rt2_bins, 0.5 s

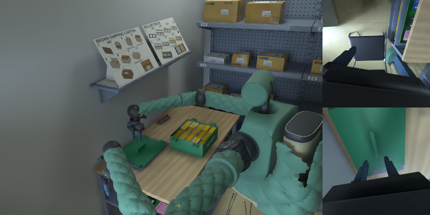R 830 182 134, 0 -1 -100, -98 -21 0, 45. L 473 606 223, 0 0 -100, 0 -100 0, 110. Base. Camera -370 1120 1103, 64 -63 -44, -72 -69 -5

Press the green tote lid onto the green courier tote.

0 133 106 58 128 128 128 151 128 128 128 128 128 128 0 128 128 128
